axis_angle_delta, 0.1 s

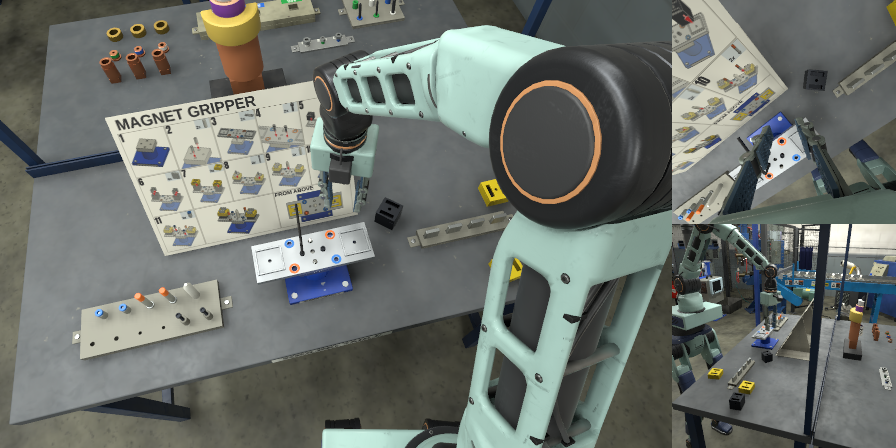R 482 138 154, -1 0 -100, -16 -99 0, 41. Base. Camera 87 145 824, 46 1 -89, 1 -100 0

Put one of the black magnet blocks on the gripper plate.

position: 2.2 -4.9 -1.9; rotation: -0.01 -0.02 -1.00 10.3; gripper: 5.2
